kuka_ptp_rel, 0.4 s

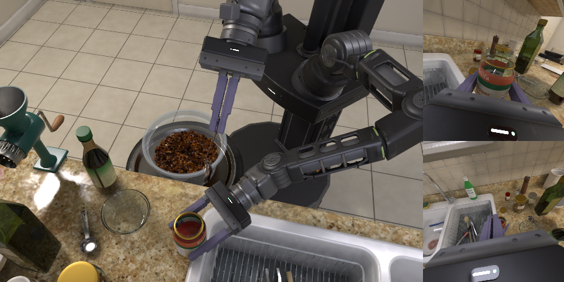R joints -32 61 57 47 100 -61 24, 581 341 355, 60 52 -61, 70 -71 8, 3. L joints -101 -56 -113 111 -9 -30 114, 695 391 92, 98 4 -21, 4 -100 0, 71. Torso joints 573. Camera 794 661 810, -32 -52 -79, -85 53 0

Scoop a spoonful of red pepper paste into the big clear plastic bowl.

R: PTP_REL {A1 0.05, A2 0.10, A3 0.00, A4 -0.06, A5 0.00, A6 0.08, A7 -0.08}
R: GRIP(0.0)
L: PTP_REL {A1 10.58, A2 1.10, A3 4.31, A4 12.86, A5 -6.09, A6 0.11, A7 1.76}
L: GRIP(61.3)
